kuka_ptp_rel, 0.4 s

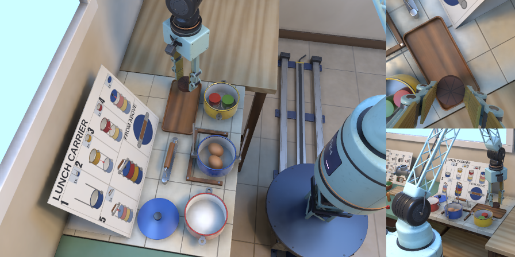R joints 14 36 120 0 24 -68, 666 -161 938, 1 0 -100, 80 -60 1, 56. Torso joints 156. Camera 542 559 1836, 7 -50 -86, -99 -15 1

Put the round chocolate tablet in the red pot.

PTP_REL {A1 -6.02, A2 -3.79, A3 5.97, A4 0.33, A5 -2.10, A6 14.45}
GRIP(50.3)
